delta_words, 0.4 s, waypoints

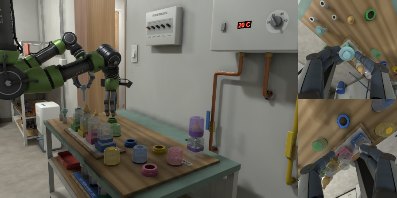R -148 231 968, 0 100 -1, -3 -1 -100, 62, tips 0 -40 145, 12 39 147, -12 39 146. L -337 160 1230, 0 100 1, 98 0 -21, 33, tips 0 26 145, 12 -25 146, -12 -25 146. Base. Camera 400, 0 18 98, 100 -2 0

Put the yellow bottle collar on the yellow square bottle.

R right 149 down 45 near 46 ccw 16 open 1t500500500i500501500m500501500 L right 69 up 31 near 151 cw 10 close 15t500497499i500503499m500502500 B500500500
